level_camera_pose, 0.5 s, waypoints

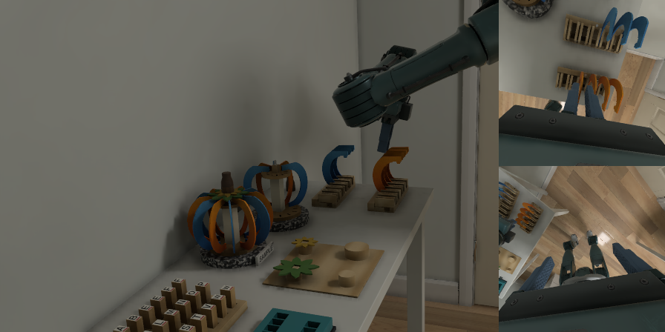R 601 112 1470, 0 100 0, 89 0 46, 110. L 293 375 1412, -19 98 10, 43 -1 90, 13. Base. Camera 518, -2 27 96, 100 8 0
R650528618500600500589500546110 L573594603481598510543499590013 B500500500

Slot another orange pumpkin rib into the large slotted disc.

L573602603481598510543499590013
